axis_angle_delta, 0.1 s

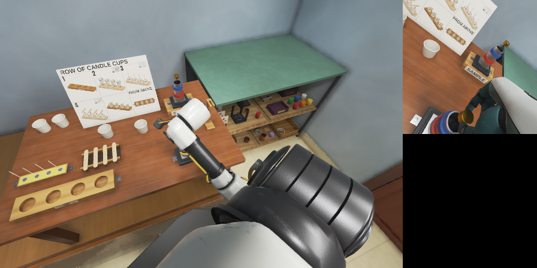R 402 -316 179, 1 1 -100, 89 -45 0, 10, tips 16 29 124, 15 64 125, 7 45 63, -10 42 57, -21 41 51. Base. Head -45 52. Camera 44 -57 721, 44 -43 -79, -70 -71 0

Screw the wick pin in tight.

position: 0.0 0.0 0.0; rotation: -0.01 0.01 -1.00 27.5; gripper: 0.0; thumb: 0.3 1.4 -0.5; index: 0.2 -1.5 -0.5; middle: 0.0 0.0 0.0; ring: 0.0 0.1 0.0; little: 0.0 0.0 0.0
base: 0.0 0.0 0.0
